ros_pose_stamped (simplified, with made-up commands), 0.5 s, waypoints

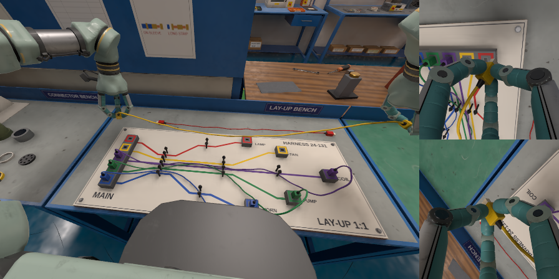R 427 -435 1086, 5 -56 -82, -12 81 -57, 10, tips 0 -9 143, 15 5 145, -13 5 145. L 524 388 964, -18 15 -97, 88 46 -10, 11, tips 0 10 143, 14 -4 145, -14 -4 145. Base. Camera 103 8 1341, 66 7 -75, 10 -99 0
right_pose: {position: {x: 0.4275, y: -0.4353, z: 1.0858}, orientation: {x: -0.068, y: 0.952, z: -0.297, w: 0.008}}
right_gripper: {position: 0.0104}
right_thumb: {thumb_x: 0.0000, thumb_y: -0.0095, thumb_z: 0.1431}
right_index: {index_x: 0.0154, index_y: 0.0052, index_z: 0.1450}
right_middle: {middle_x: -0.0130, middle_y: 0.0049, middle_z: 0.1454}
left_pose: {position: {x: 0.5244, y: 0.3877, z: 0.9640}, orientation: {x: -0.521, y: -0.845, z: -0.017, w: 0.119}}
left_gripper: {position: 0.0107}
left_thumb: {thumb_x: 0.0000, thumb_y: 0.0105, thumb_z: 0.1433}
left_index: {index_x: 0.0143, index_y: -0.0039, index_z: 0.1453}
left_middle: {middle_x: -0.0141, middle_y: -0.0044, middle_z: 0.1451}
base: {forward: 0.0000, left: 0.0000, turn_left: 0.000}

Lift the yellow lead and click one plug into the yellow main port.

right_pose: {position: {x: 0.3386, y: -0.4206, z: 1.1122}, orientation: {x: -0.018, y: 0.972, z: -0.233, w: -0.036}}
right_gripper: {position: 0.0000}
right_thumb: {thumb_x: 0.0000, thumb_y: -0.0071, thumb_z: 0.1418}
right_index: {index_x: -0.0017, index_y: 0.0013, index_z: 0.1362}
right_middle: {middle_x: 0.0042, middle_y: 0.0009, middle_z: 0.1364}
left_pose: {position: {x: 0.4669, y: 0.3748, z: 0.9305}, orientation: {x: -0.650, y: -0.706, z: 0.205, w: 0.192}}
left_gripper: {position: 0.0003}
left_thumb: {thumb_x: 0.0000, thumb_y: 0.0080, thumb_z: 0.1421}
left_index: {index_x: -0.0036, index_y: -0.0006, index_z: 0.1362}
left_middle: {middle_x: 0.0039, middle_y: -0.0012, middle_z: 0.1360}
